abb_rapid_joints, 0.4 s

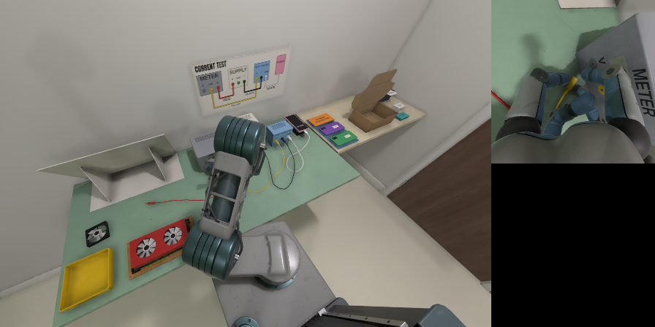R joints -63 111 38 124 -39 4 23, 529 25 26, 59 29 -76, 44 -90 0, 25, tips 0 -22 157, 33 0 158, 0 22 158, 24 0 99. Torso joints 591. Base. Head -28 51. Camera 7 128 736, 55 -29 -78, -46 -89 0
MoveAbsJ [-63.0,111.2,37.7,123.8,-39.2,4.3,23.5], vmax, fine, tool0;
g_MoveTo 24.9;
Set_thumb [0.0,-21.7,157.5];
Set_index [32.6,0.0,157.6];
Set_middle [0.0,22.1,157.5];
Set_ring [23.9,0.0,99.0];
Set_torso [590.5];
Set_base [0.0,0.0,0.0];
Set_head [-27.6,51.4];

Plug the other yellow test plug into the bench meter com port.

MoveAbsJ [-62.7,110.9,39.3,123.5,-39.2,3.3,22.7], vmax, fine, tool0;
g_MoveTo 24.4;
Set_thumb [0.0,-21.8,157.8];
Set_index [32.8,0.0,157.0];
Set_middle [0.0,21.5,157.1];
Set_ring [24.0,0.0,98.7];
Set_head [-27.5,51.4];
